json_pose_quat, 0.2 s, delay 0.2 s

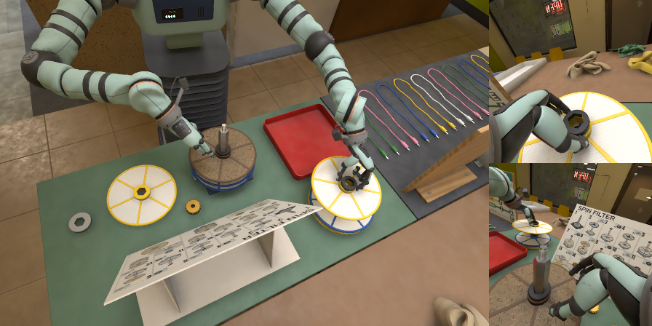R 565 -24 158, -13 48 -87, 97 25 0, 38, tips 13 5 105, 13 74 106, 5 36 63. L 745 337 119, 34 -36 -87, -72 -69 1, 27, tips 12 -11 104, 11 -64 105, 5 -38 53. Base. Camera 1002 -94 772, -50 21 -84, 27 96 9
{"right": {"position": [0.565, -0.024, 0.158], "rotation": [0.205, -0.590, -0.765, -0.158], "gripper": 0.038, "thumb": [0.013, 0.005, 0.105], "index": [0.013, 0.074, 0.106], "middle": [0.005, 0.036, 0.063]}, "left": {"position": [0.745, 0.337, 0.119], "rotation": [0.104, 0.889, -0.380, 0.235], "gripper": 0.027, "thumb": [0.012, -0.011, 0.104], "index": [0.011, -0.064, 0.105], "middle": [0.005, -0.038, 0.053]}, "base": [0.000, 0.000, 0.000]}

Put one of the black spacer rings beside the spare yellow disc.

{"right": {"position": [0.565, -0.025, 0.158], "thumb": [0.013, 0.004, 0.105], "index": [0.013, 0.074, 0.105], "middle": [0.005, 0.037, 0.062]}, "left": {"position": [0.755, 0.353, 0.094], "rotation": [0.098, 0.893, -0.369, 0.238], "gripper": 0.012, "thumb": [0.014, -0.032, 0.101], "index": [0.014, -0.044, 0.100]}}
